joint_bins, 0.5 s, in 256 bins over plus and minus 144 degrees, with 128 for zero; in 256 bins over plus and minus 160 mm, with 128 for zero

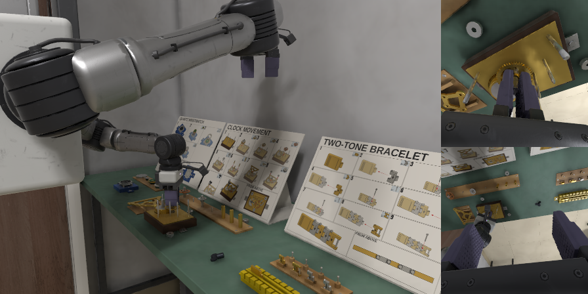R joints 108 1 -84 52 -79 105 -126, 607 22 452, 0 0 -100, 0 -100 0, 94. L joints 52 49 -74 119 62 -90 27, 411 207 67, 0 0 -100, -64 -77 0, 8. Torso joints 357. Base. Camera -39 -776 424, 53 83 -17, 84 -54 -2

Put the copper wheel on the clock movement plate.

128 128 128 128 128 128 128 255 128 128 128 128 128 128 128 63 128 128 128 128
